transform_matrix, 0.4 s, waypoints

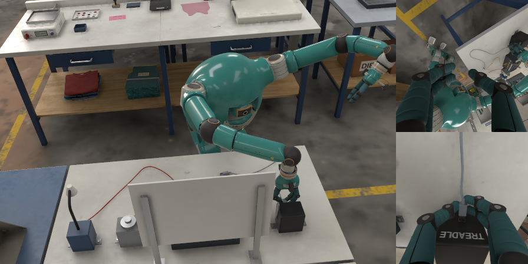R 651 -143 51, 3 -2 -100, 31 95 -1, 6, tips 0 -11 145, 12 11 146, -12 13 146. L 477 339 247, -13 -56 -82, 59 -71 39, 23, tips 0 21 146, 12 -20 147, -12 -20 147. Base. Camera 1350 -842 1207, -69 34 -64, 48 88 -5
right matrix: -0.949 0.313 0.027 0.651 0.313 0.950 -0.018 -0.143 -0.031 -0.008 -0.999 0.051; gripper: 0.006; thumb: 0.000 -0.011 0.145; index: 0.012 0.011 0.146; middle: -0.012 0.013 0.146
left matrix: 0.799 0.587 -0.130 0.477 0.427 -0.707 -0.564 0.339 -0.423 0.395 -0.816 0.247; gripper: 0.023; thumb: 0.000 0.021 0.146; index: 0.012 -0.020 0.147; middle: -0.012 -0.020 0.147
base: 0.000 0.000 0.000

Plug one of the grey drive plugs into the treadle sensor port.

right matrix: -0.949 0.313 0.029 0.658 0.313 0.950 -0.019 -0.145 -0.033 -0.009 -0.999 0.051; gripper: 0.000; thumb: 0.000 0.017 0.129; index: 0.012 -0.010 0.136; middle: -0.012 -0.009 0.136
left matrix: 0.799 0.587 -0.130 0.477 0.427 -0.707 -0.564 0.339 -0.423 0.395 -0.815 0.247; middle: -0.012 -0.019 0.147
